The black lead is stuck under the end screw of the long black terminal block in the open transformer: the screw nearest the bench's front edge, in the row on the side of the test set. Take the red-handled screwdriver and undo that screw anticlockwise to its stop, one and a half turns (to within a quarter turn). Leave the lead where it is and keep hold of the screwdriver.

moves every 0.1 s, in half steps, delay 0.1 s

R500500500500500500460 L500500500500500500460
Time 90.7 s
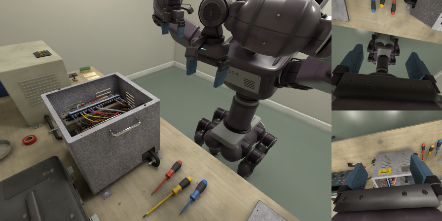C538 R512555472501600500566499425094e498544549 L534562368501600500433500574094e611531332

R501500494499506498500 L499506498500494500460
R503500488498518497500 L499514496500484500460
R504502475494538495500 L497532492500466500500
R507504460491558492500 L497550490500448500500
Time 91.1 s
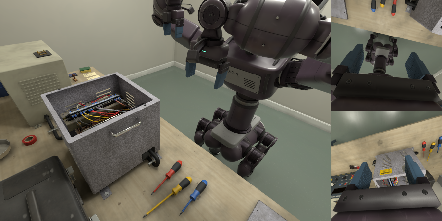C538 R512555469503600497555496416059e497544547 L533565367501600500424501565079e611532332

R510504450489574488500 L496564488500434500463
R511504444488582487500 L496568485502426499500e502510493
R511504444486584485500 L494570485502424499500e501510494
R511504444487584482500 L492570486500424500500e498514494
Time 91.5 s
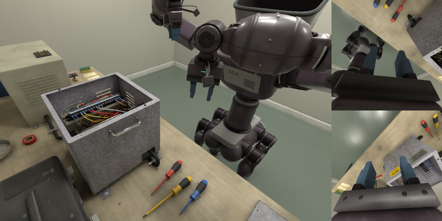C538 R514556458507599486499486401054e495541542 L533580364501600501402501518042e612534330

R512504442487584480500 L490572487500422500500e494516495
R510504440491584477500 L490572487500422500500e490514497
R510504443491584474500 L489572488500424500500
R510502443491582472500 L486570491500424500500
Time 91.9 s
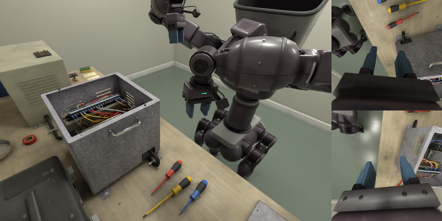C538 R516556445510596473439485422054e493539537 L530595361501600501408501461042e610538329

R511502444491580467500 L483570490499422498500
R510504443491580467500 L480572490499422498500e475520503
R510504443493580463500 L480572493500422500500e475516506
R512502442493578460500 L480570493500422500500
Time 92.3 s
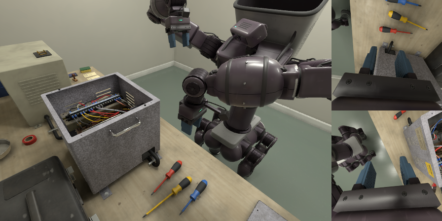C538 R519557433514591460404502471054e491537531 L526611359502600501444502417042e604542330

R510502443495578459500 L477570492500424500500
R510504443495576456500 L474572495499424498500
R510504443495574454500 L471574494499422498500
R511502444496572451500 L471572494499422498500e460528517
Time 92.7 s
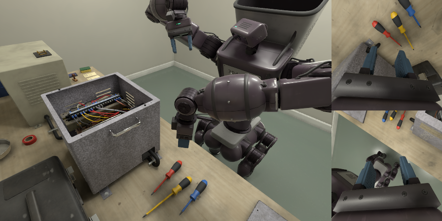C538 R521558420516584448409533526054e489535525 L521626358502600502498502400042e597549332

R511500444496572448500 L470570497500424500500e459530518
R511500444496570448500e500484473 L469568498500424500500e458532521
R509502446496566448500e500484470 L468570497499426498500
R508502447496564451500e500484470 L468566497499430498500
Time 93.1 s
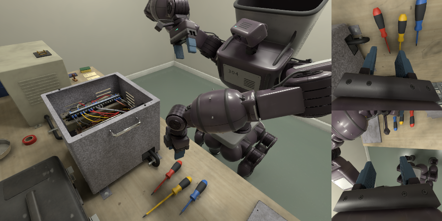C538 R523558408517576437451562561054e488532518 L514641357502600502552501415042e588556336

R506502458497552460500e501486474 L474552499500442500500
R505500474497534472500 L484532499500462500500
R503498488498518487500 L493516500500480500500
R501500494499508496500 L496508501
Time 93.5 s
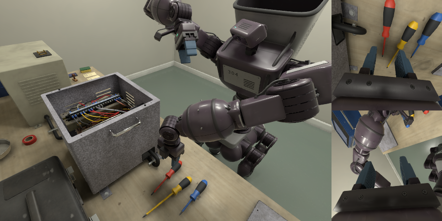C538 R524558402515571431484571569054e488529514 L510649357502600503576500435042e583561339

R499502498
hold
hold
hold
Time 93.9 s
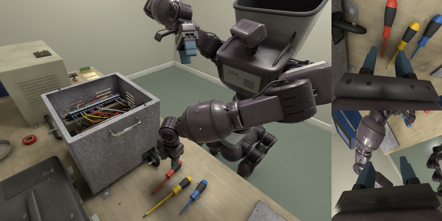C538 R524558402514571431485571569054e488529514 L510650357502600503576500435042e583561339

L489492506500504500500
L475480513500512500500
L459466525500520500500
L445456533500526500500
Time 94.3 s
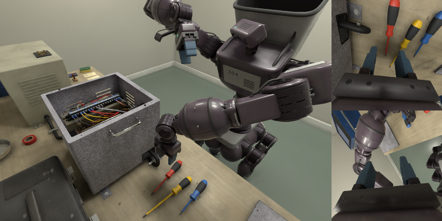C538 R524558401514571431485571569054e488529514 L505646360503600503571500429042e580561342

L434446539498532501500
L427442542498534501500
L423440544500536500500
L426442545500536500500
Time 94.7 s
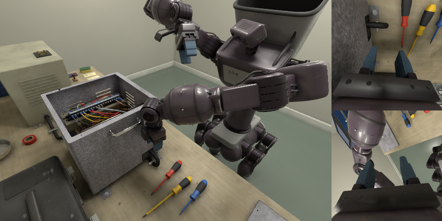C538 R524558401514571431485571569054e488529514 L492635367503600502554500416042e573561349

L500500497500502497500
R497502500
L500498503
hold
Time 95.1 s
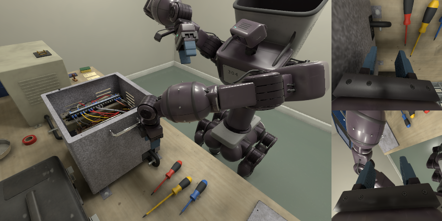C538 R523558401514571431485571569054e488529514 L492635367503600502553500415042e571561351

hold
L510504493
L521508485
L539516469500496500500
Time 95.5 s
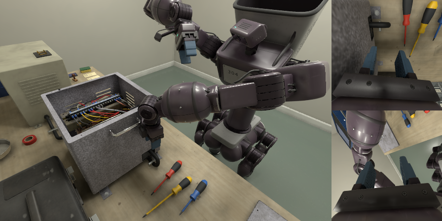C538 R523558401514571431485571569054e488529514 L494636366503600502553500415042e573561350

L553526461500492500500
L556548468500482500500
L550566480499472498500
L546574488499468498500
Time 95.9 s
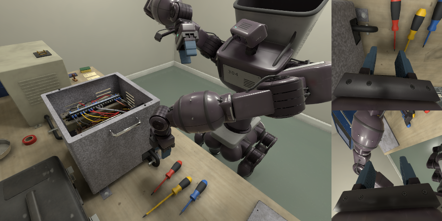C538 R524558401514571431485571569054e488529514 L505645360503600502563500423042e580562341

R500500500 L540568490500470500500
L530550493500476500500
L518532497500484500500
L508516501
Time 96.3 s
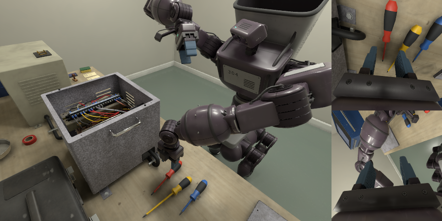C538 R524558402514571431485571569054e488529514 L512657358503600502576499435042e582566338

hold
hold
hold
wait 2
L500514500
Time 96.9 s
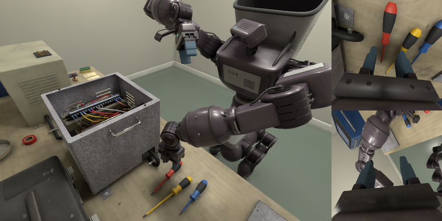C538 R524558401514571431485571569054e488529514 L512657358503600502576500436042e582566338

L500532500
L498560501
L498578501e482548513
L500580503e484548515
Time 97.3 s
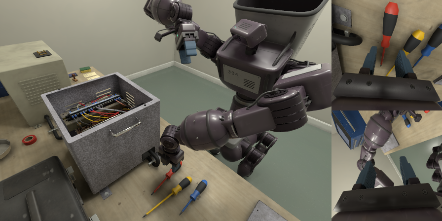C538 R524558401514571431485571569054e488529514 L512666359503600503576499436042e580574340

L501568502
L501552502
L500538500
L500520500
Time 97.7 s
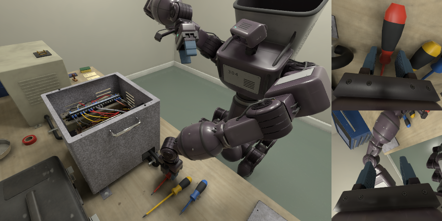C538 R524558401514571431485571569054e488529514 L512679359503600503576499435042e578581342

hold
hold
L500500500500498500460
L500502500500498500460
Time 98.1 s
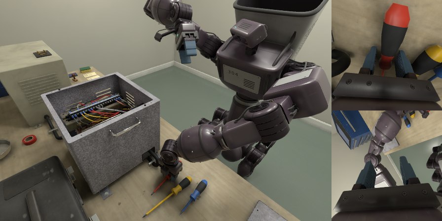C538 R524558402514571431485571569054e488529514 L512681359503600502576500436042e578582342

L500502500500500500460
hold
L500498500
L500498500500500500468
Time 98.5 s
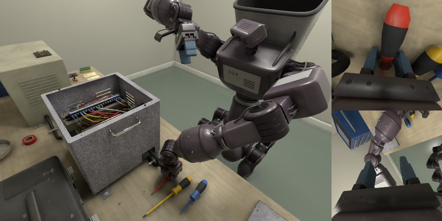C538 R524558401514571431485571569054e488529514 L512682359503600502577500436027e578582342

hold
L500500500
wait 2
L500486500
L500468500
L500440500
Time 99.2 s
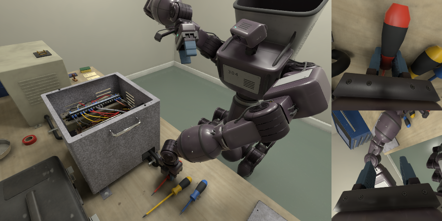C538 R523558401514571431485571569054e488529514 L512680359502600502577500436026e578580342

L501418502
L504402505504496499500
L506398511509490496500
L510396517514484495500
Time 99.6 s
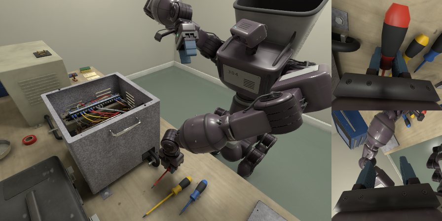C538 R524558402514571431485571569054e488529514 L512662360502600504578501438026e582567338

L515396524519480496500e531442482
L517402527524476495500e534448482
L517408530525474494500
R500500500 L517412530524472492500
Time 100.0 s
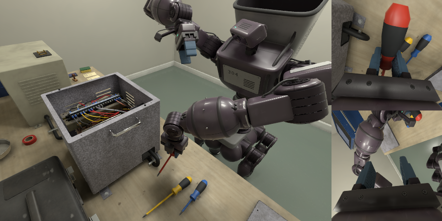C538 R524558402514571431485571569054e488529514 L515640365504598519587506451026e590556334

L517412530524472492500
L518412531527472493500
L517412530527472493500
L517414530525474494500
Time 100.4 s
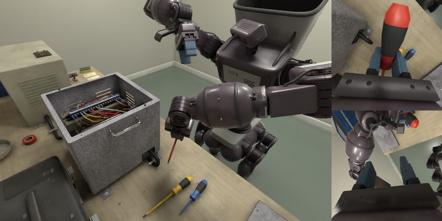C538 R524558401514571431485571569054e488529514 L519621371503593537596508472026e598550331

L515412531525474494500
L517412530525472494500
L516412528525472494500e538468491
L516412528525474494500
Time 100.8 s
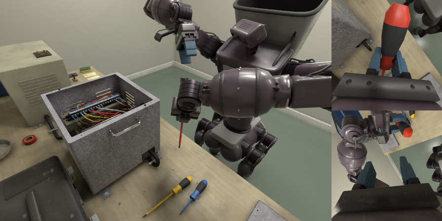C538 R524558401514571431485571569054e488529514 L523603378498585553600507493026e606543329

L516414528525474494500
L515418526524474495500
L512426523521478495500
L509446518516484495500
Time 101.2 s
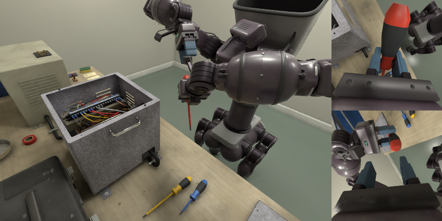C538 R524558401514571431485571569054e488530514 L526584384489575566599502514026e613538327

L506464511510490497500
L504484505504494499500
L501494502
hold
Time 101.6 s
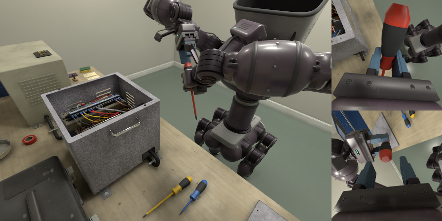C538 R524558401514571431485571569054e488530514 L527578386486571569598500521026e616537327

hold
hold
hold
R498508491500500500496
R497518480
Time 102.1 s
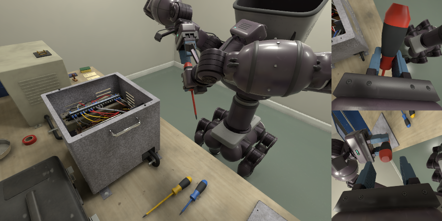C538 R524558401514571431485571569054e488530514 L527578386486571569598500521026e616537327

R497532465
R498540457500498497500
R503542458
R507538462
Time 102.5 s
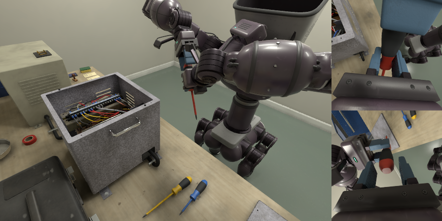C538 R523564395515571431485571569050e487530507 L527578386486571569598500521026e616537327

R507528472e500492470
R505520479
R503510490
R500506497
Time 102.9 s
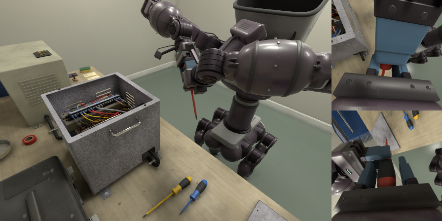C538 R524571388516571431485571569050e486529499 L527578386486571569598500521026e616537327

hold
R502500499500500500460
R502500499500500500460
R502502499500500500460
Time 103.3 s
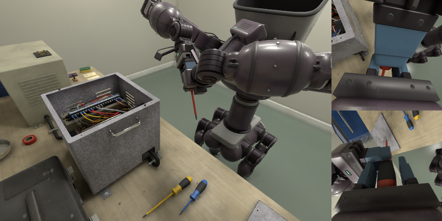C538 R524571388516571431485571569050e486529499 L527578386486571569598500521026e616537327

hold
R500502500500500500460
R502500499500500500467
hold
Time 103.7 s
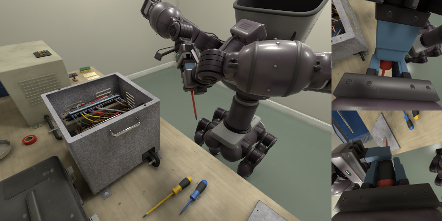C538 R524571388516571431485571569030e486529499 L527578386486571569598500521026e616537327

hold
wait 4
L500498500500500500524
hold
hold
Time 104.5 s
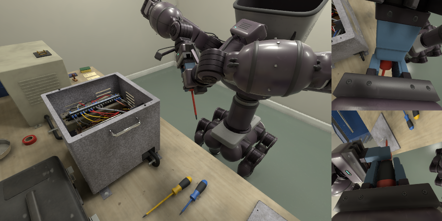C538 R524571388516571431486571569030e486529499 L527578385486571569598500520026e616537327

hold
L500502500
hold
R498494507 L502496496
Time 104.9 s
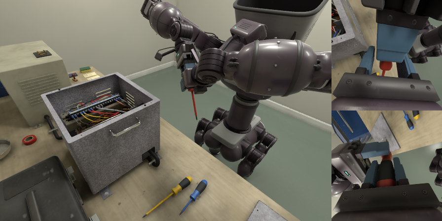C538 R524571388516571431485571569030e486529499 L527578386486571569598500520050e616537327

R495482516 L503488488
R491462534 L505472474
R483442555503502500500 L509454456
R467434567508512497500 L523446441
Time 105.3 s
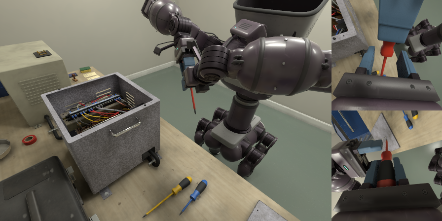C538 R522564395515571431486570570030e487530508 L528572380486571569598500521050e619536326

R447438567518528491500e507510560 L543452433
R433452557528538487500e502512533 L558466434
R427470542534544485500e498508511 L565482440
R426478535535546487500 L557492456
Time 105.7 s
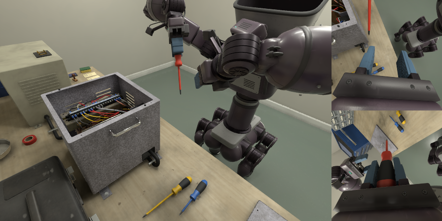C538 R509553408506581442511557581030e488531516 L539564366485571569598500521050e632535324

R428482531535548487500 L540498470
R425480530534548485500 L521496485
R427480532534548485500e496498481 L509498496
R424482532534548485500
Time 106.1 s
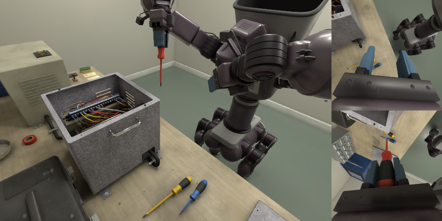C538 R494549415500593463545534583030e488530514 L545564362486571569598500521050e638536322

R421486531534550485500 L499502498
R415488530530550487500
R409488532526552488500
R398492533522554489500
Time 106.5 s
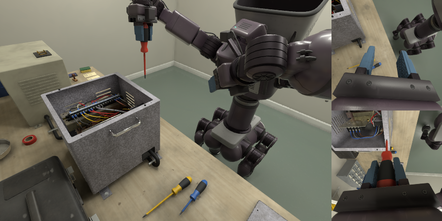C538 R477546422500599484575511565030e487529509 L545564362486571569598500520050e638536322

R387500532518556491500
R383508530515554496500e498498477
R381514528512554499500e498496474
R397528526509548498500e496502478
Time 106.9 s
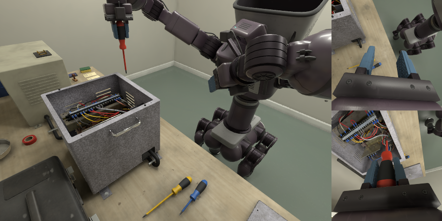C538 R452547429501600494595501532030e487529505 L545564362486571569598499520050e638537322

R421556521507540500500
R448580514507532502500
R475592506507520502500
R494580502506512501500
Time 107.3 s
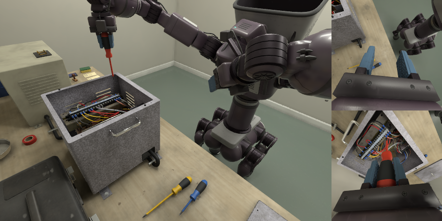C538 R441562432500600499600500509030e484534504 L545564362486571569598499521050e638537322

R501556502503508500500
R500532500
hold
hold
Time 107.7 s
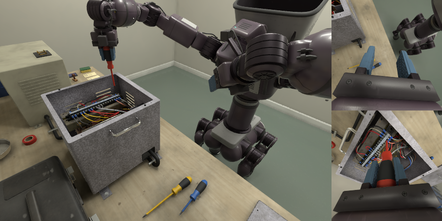C538 R441570432500600500600500506030e483536506 L545564362486571569598500520050e638537322

hold
hold
hold
R500512507
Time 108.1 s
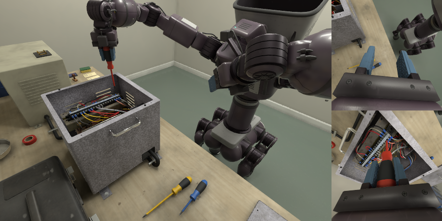C538 R441570432500600500600500506030e483536506 L545564362486571569598500520050e638537322

R502524513
R502530516
R504526515
R502516509
